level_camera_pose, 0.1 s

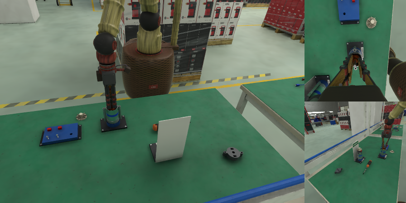R -166 544 703, 0 100 -1, -27 1 96, 17. Base. Camera 677, 3 60 80, 100 -4 0
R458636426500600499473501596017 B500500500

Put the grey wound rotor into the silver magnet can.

R458636426500600500473500596028
